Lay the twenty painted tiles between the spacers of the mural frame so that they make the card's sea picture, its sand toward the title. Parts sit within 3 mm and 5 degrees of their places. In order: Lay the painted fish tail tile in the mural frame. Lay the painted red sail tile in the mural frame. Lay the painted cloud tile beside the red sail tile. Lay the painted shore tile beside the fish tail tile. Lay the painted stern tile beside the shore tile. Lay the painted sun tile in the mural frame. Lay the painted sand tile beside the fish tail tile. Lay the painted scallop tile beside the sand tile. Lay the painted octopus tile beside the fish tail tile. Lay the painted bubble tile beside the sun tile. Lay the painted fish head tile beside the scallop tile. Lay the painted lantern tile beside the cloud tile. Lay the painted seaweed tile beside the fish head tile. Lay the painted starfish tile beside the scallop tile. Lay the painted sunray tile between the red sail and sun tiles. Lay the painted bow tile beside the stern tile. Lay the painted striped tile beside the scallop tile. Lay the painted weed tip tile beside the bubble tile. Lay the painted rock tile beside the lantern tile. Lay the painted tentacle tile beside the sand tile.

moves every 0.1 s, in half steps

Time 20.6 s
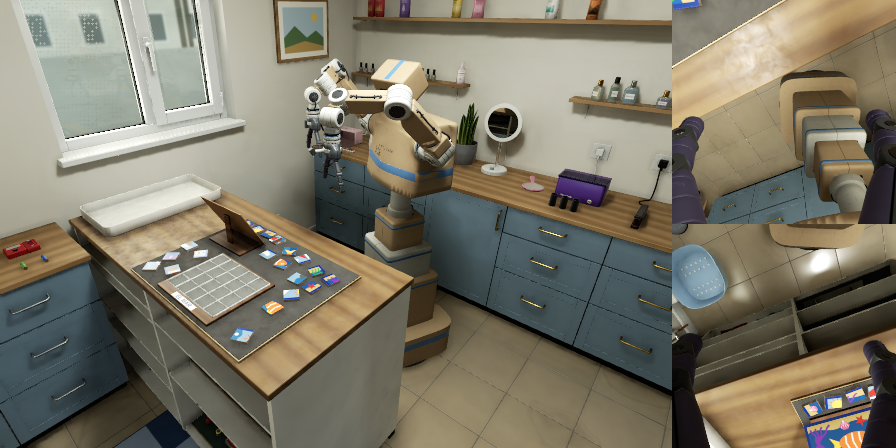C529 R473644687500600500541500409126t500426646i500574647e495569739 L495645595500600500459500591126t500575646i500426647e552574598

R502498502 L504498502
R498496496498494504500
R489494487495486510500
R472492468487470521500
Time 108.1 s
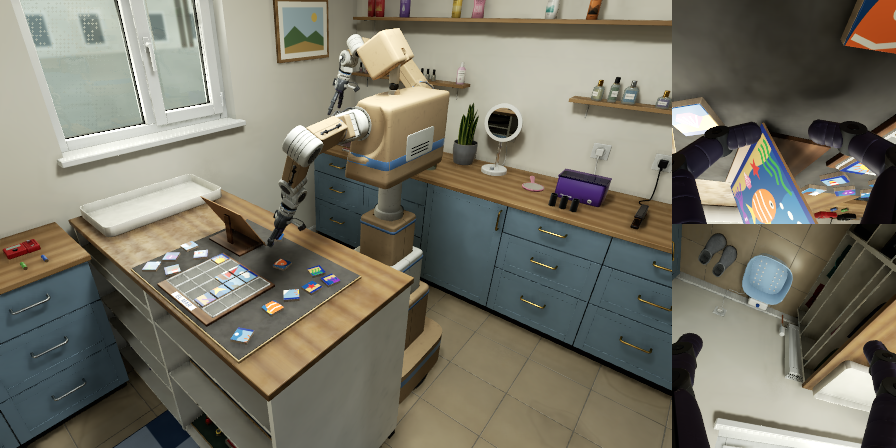C529 R495611741472596509469500405126t500426646i500574647e565550747 L440698575461591511473500404041t500529632i500472633e475591528

L497500546500492500500
L497500548500492500500
L497502548500492500500
R504498500 L499502546500492500500
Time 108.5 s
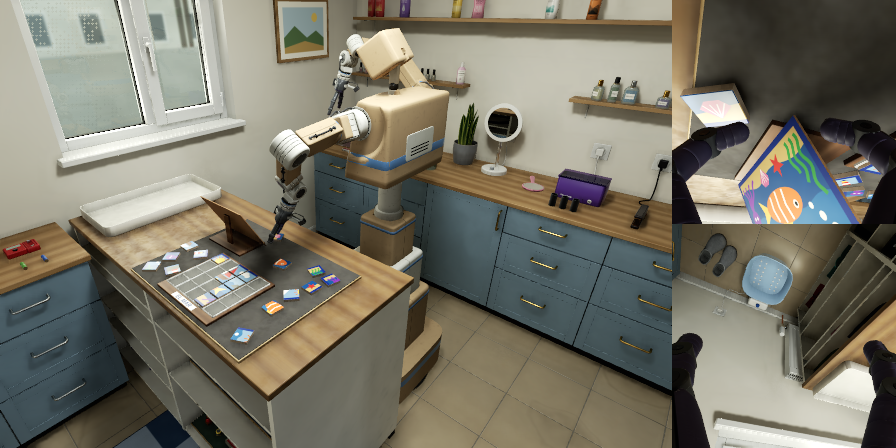C529 R495611741472596509469500405126t500426646i500574647e565550747 L438699585460591509479500402052t500535633i500466634e465596534

L499502548500492500500
L497504548500492500500
L497506548500492500500
L499506546500492500500
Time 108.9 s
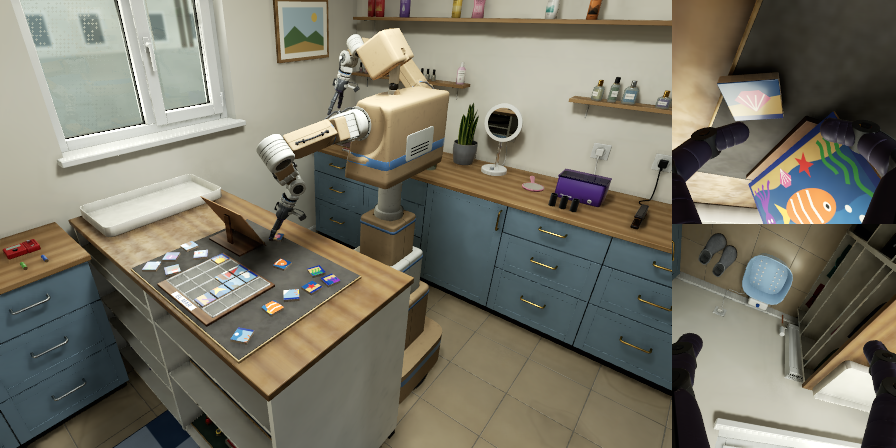C529 R495611741472596509469500405126t500426646i500574647e565550747 L437700595460591507484500401052t500535633i500466634e452602544

L498504536500494500500
L498502524
L501500512498498500500
hold
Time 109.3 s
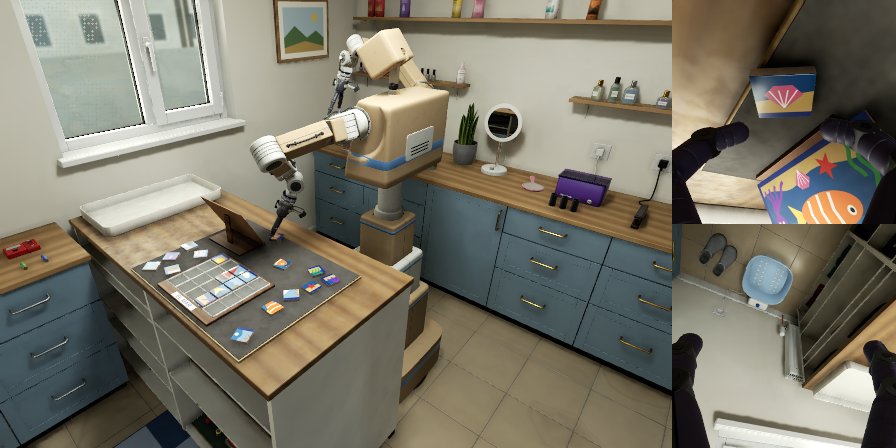C529 R495611741472596509469500405126t500426646i500574647e565550747 L436701601460591505487500401052t500535633i500466634e446605553

hold
hold
hold
L504512498
L506524498
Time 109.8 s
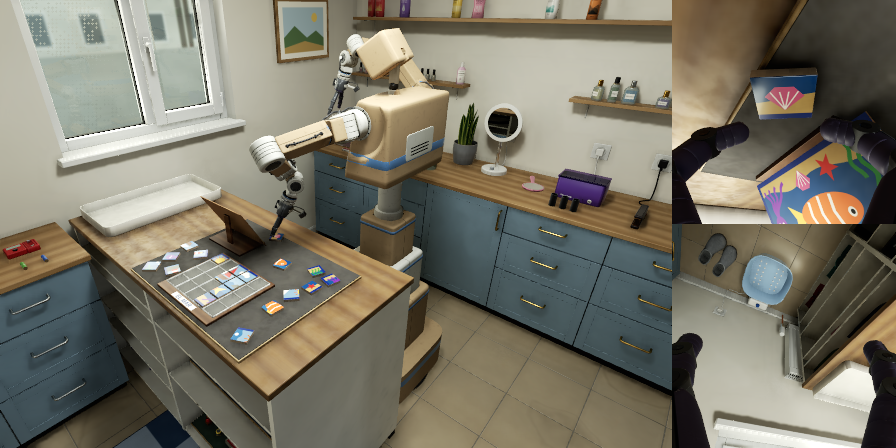C529 R495611741472596509469500405126t500426646i500574647e565550747 L437702601460591505487500401052t500535633i500466634e445606554

L504526498
L502520500502500502500
L502514500
L504506500t500494497i500505497
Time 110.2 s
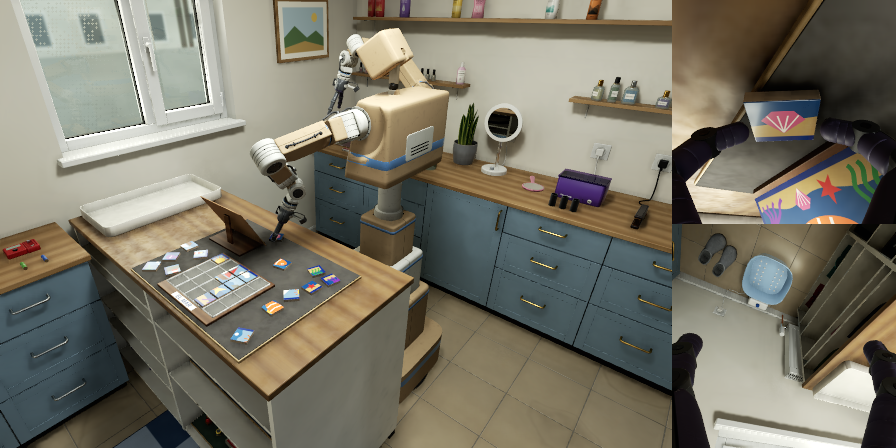C529 R495611741472596509469500405126t500426646i500574647e565550747 L437708601459591505488500401052t500535633i500466634e446608554

L504502500
hold
Lt500500501i500504499
Lt500497500i500509498
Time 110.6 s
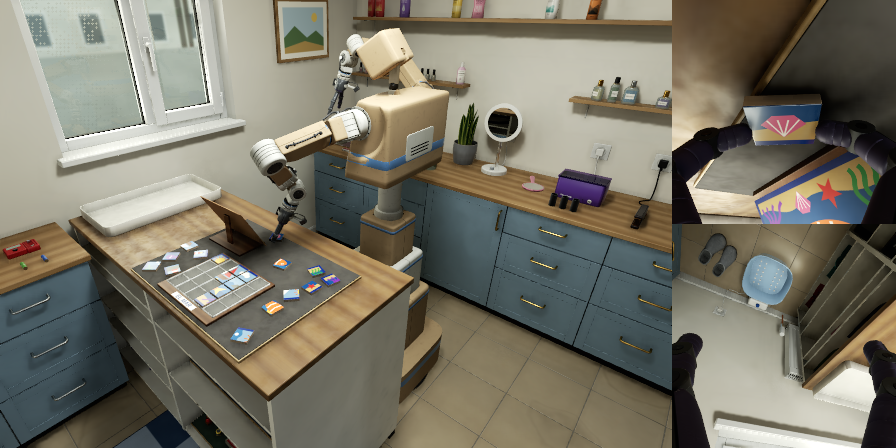C529 R495611741472596509469500405126t500426646i500574647e565550747 L437708601459591505487500401045t500531632i500470631e446608554

Lt500498500i500505499
Lt500496497i500505498
L502494500
L502490500
L502486500t500495498i500506498
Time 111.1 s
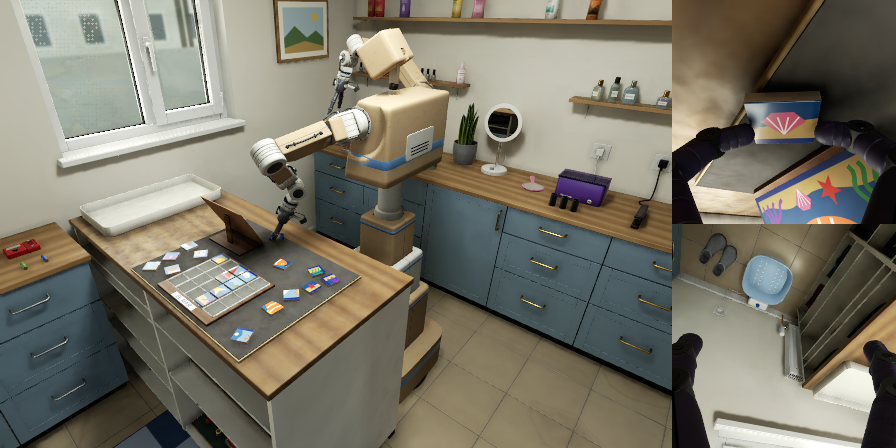C529 R495611741472596509469500405126t500426646i500574647e565550747 L437707601459591506487500401043t500530630i500471631e446608553

L504480496i500508498
L511478483
L522478465t500494498i500510497
L534482428500498498500
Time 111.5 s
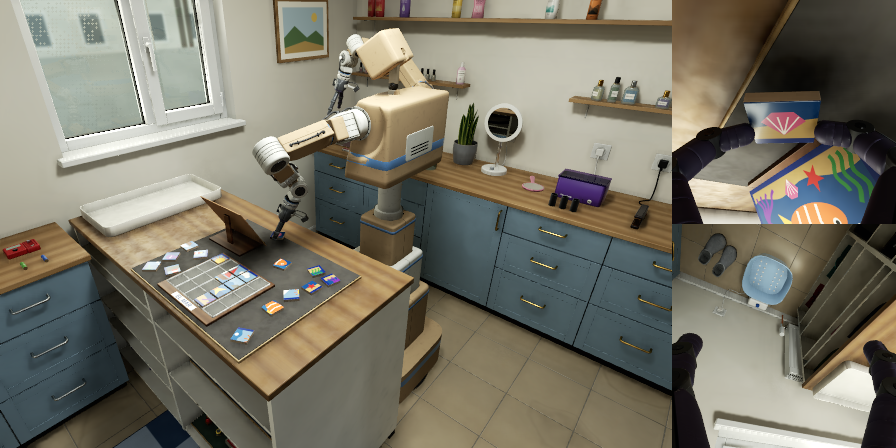C529 R495611741472596509469500405126t500426646i500574647e565550747 L439703595460591505488500401043t500530630i500471631e449605548

L538484395500494498500t500492498i500511496
L520482376500492502500i500512495
L502482374500490502500
L482480375500486502500t500491496i500514494
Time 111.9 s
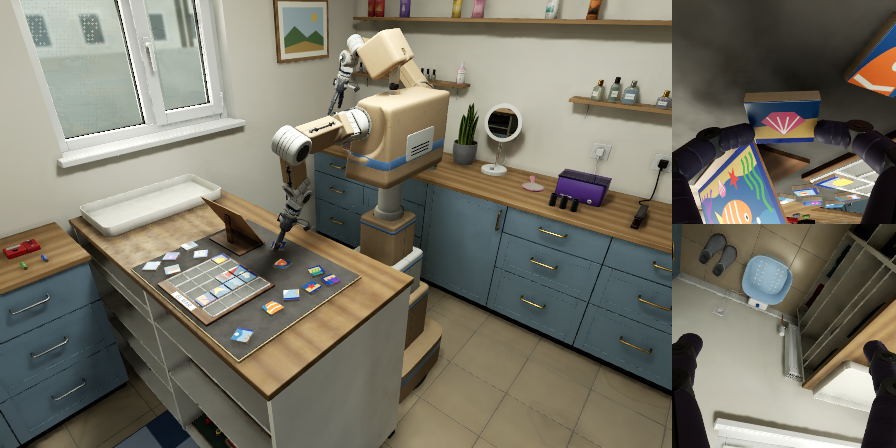C529 R495611741472596509469500405126t500426646i500574647e565550747 L442700569460592502495500400043t500530631i500471631e468591532

L464482380500482502500
L451488385500478500500t500489496i500516494e539468486
L439494392500474500500e520486493
L428496398500470500500i500518493e500502500
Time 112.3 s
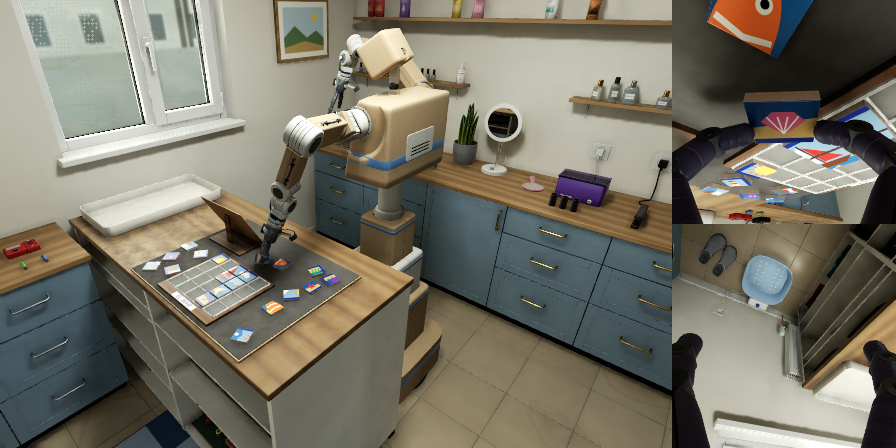C529 R495611741472596509469500405126t500426646i500574647e565550747 L430699544460591496512501401042t500530631i500471631e477584528

L422496405500466500500t500488495i500519492
L414496409498462500500
L411496415498460500500t500487494i500520491
L405496418498456502500
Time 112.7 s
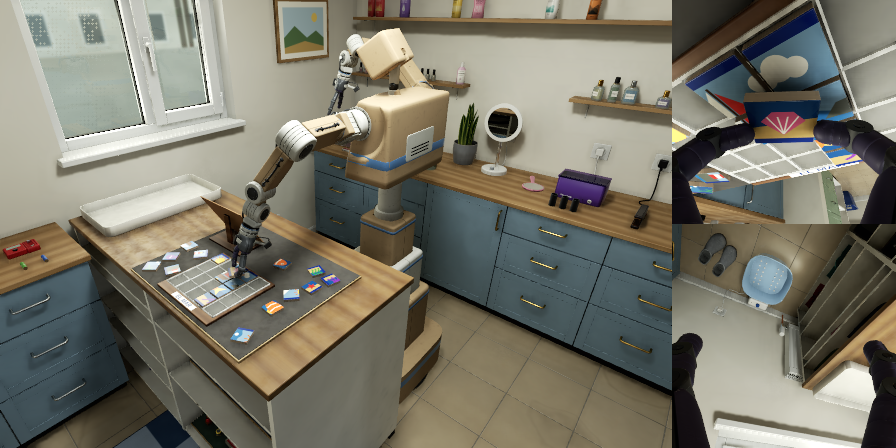C529 R495611741472596509469500405126t500426646i500574647e565550747 L411699524463592485540501408042t500530631i500471631e471587530

L403496422498454502500t500486494i500522490
L408498432498456500500
L414500441498456500500t500485493i500523489
L431504454498462500500
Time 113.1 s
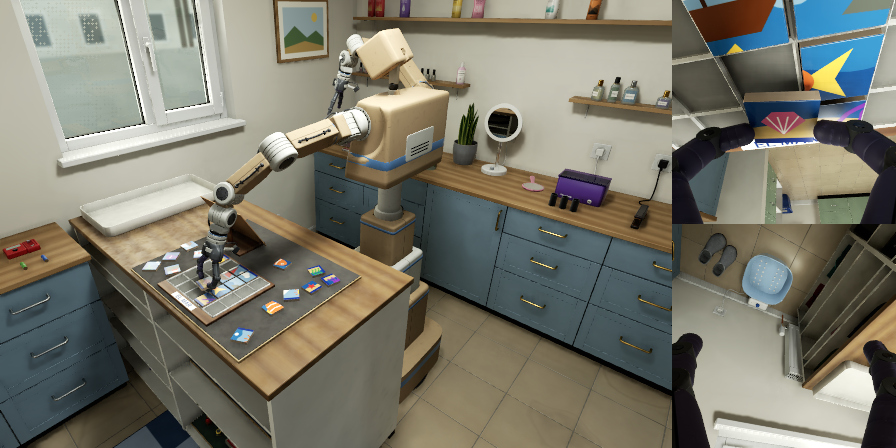C529 R495611741472596509469500405126t500426646i500574647e565550748 L391699509470592474567501426042t500530631i500471631e457599540

L450508467498472502500t500484493i500525488
L471508482496482502500
Lt500483492i500526487
hold
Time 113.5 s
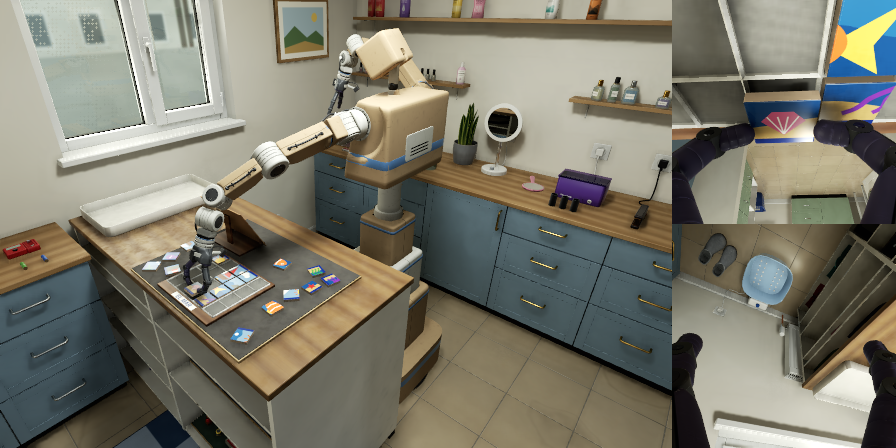C529 R495611741472596509469500405126t500426646i500574647e566550748 L386701505473591470575500434042t500530631i500471631e449609550

Lt500486493i500521490
L502496502t500490496i500515494
hold
hold
